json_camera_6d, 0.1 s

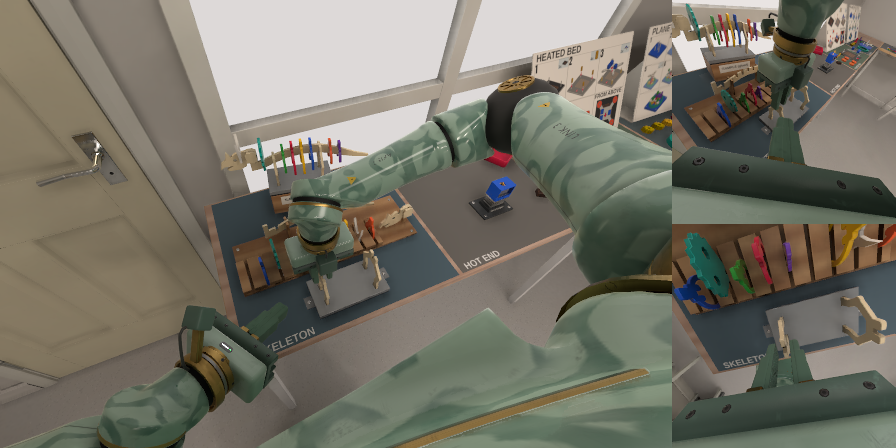R -29 100 603, 0 62 79, 93 -29 23, 18. L -89 137 467, 47 -31 82, 85 41 -33, 0. Base. Head -28 52. Camera 642, 0 -62 -79
{"right": {"position": [-0.029, 0.100, 0.603], "rotation": [-0.374, -0.731, 0.572, 0.928, -0.293, 0.231], "gripper": 0.018}, "left": {"position": [-0.089, 0.137, 0.467], "rotation": [0.238, -0.856, -0.459, 0.848, 0.414, -0.330], "gripper": 0.000}, "base": [0.000, 0.000, 0.000], "head": [-0.496, 0.906]}

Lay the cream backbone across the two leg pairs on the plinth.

{"right": {"position": [-0.032, 0.079, 0.598], "rotation": [-0.241, -0.764, 0.598, 0.971, -0.189, 0.150], "gripper": 0.024}, "left": {"position": [-0.089, 0.138, 0.467], "rotation": [0.238, -0.856, -0.459, 0.849, 0.414, -0.330], "gripper": 0.000}, "base": [0.000, 0.000, 0.000], "head": [-0.496, 0.906]}
